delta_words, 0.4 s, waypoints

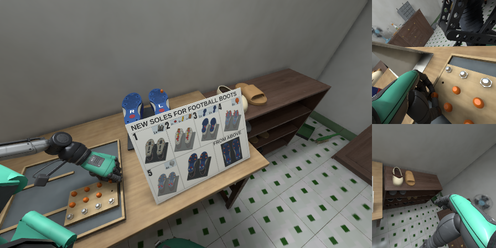R 463 4 208, 0 100 0, 34 0 94, 96, tips 15 -12 123, 21 106 124, 4 106 125, -13 107 122, -28 104 102. L -300 531 237, 0 100 -1, -99 0 15, 4, tips 18 -32 106, 18 -59 108, 7 -44 73, -10 -40 65, -21 -39 58. Base. Head 20 39. Camera 555, -3 70 71, 100 4 0

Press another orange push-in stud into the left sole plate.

R right 0 L up 15 close 4t500494497i501507497m500500496r500500496l501500497 B500500500
